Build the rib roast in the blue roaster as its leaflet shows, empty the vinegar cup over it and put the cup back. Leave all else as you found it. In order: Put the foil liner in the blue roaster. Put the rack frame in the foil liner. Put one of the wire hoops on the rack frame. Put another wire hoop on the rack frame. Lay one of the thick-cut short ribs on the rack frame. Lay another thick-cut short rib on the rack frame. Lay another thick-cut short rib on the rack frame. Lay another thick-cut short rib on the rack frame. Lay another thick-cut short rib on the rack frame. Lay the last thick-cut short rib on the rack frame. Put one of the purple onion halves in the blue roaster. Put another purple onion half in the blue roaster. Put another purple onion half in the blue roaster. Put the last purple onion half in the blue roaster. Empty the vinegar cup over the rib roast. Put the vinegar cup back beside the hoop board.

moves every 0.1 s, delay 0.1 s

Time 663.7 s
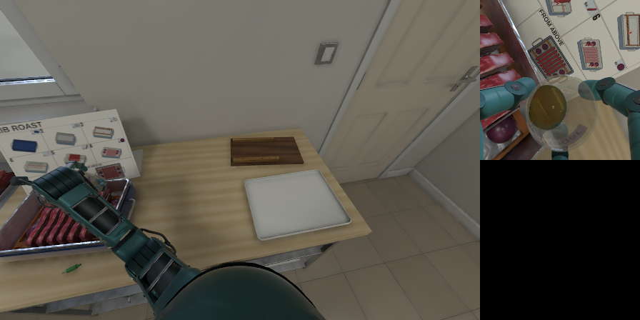C547 R370616337467556576574466558052t500464652i526515652m467519652e445620278 E500547

R484498493502497499500t499513496i497500499m515484493
Rt499513496i497500499m515484493
Rt499513496i497500499m515484493
Rt499513496i497500499m515484493
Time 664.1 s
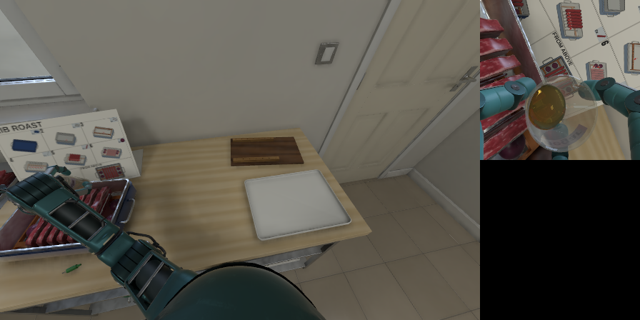C547 R362616334465554576571462560052t500464652i526515651m467519652e441617276 E500547

R500500501t499513496i497500499m515484493
R498501502502498497500t499513496i497500499m515484493
R497501503505495492500t499513496i497500499m515484493
R496501503508493489500t499513496i497500499m515484493
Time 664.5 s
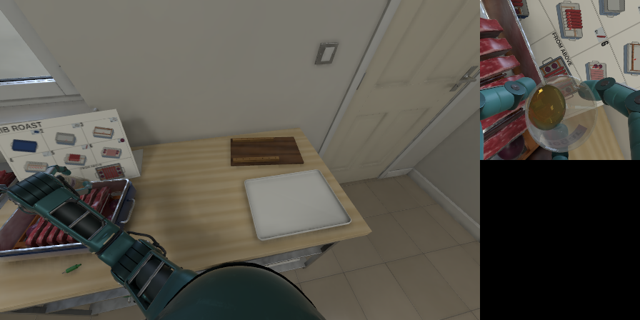C547 R362616335465554576570460560052t500464652i526515651m467519652e441617276 E500547

R495501503509493488500t499513496i497500499m515484493
R495502504510494488500t499513496i497500500m515484493
R496502503510494487500t499513496i497500500m515484493
R497502501511496487500t499513496i497500500m515484493
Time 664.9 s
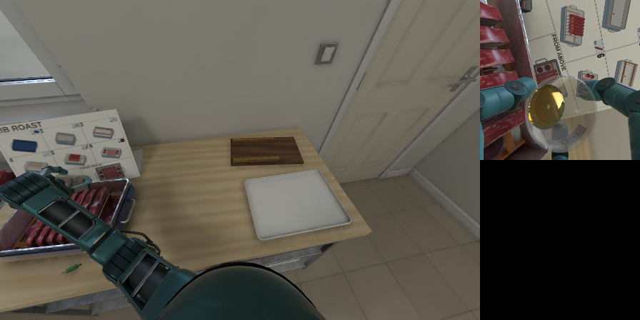C547 R360617336466550580555442560052t500464652i526515651m467519652e438614276 E500547

R498502500512498488500t499513496i497500499m515484493
R500503499513500489500t499513496i497500499m515484493
R500503498514500490500t499513496i497500499m515484493
R499504498514500489500t499513496i497500499m515484493
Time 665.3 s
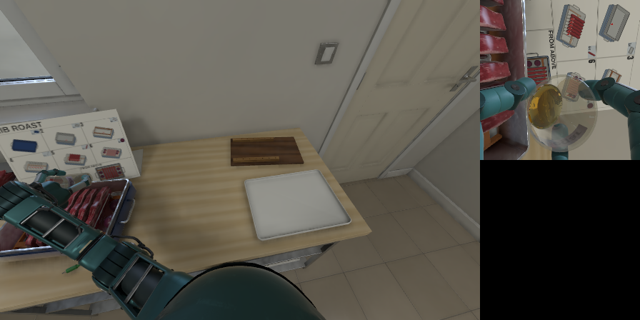C547 R359618337471541587541423550052t500464652i526515651m467519652e436612272 E500547

R499505498513500489500t499513496i497500499m515484493
R498503497513500489500t499513496i497500499m515484493
R498502497514500489500t499512496i497500499m515484493
R498497497514500490500t500514496i488493495m518490494
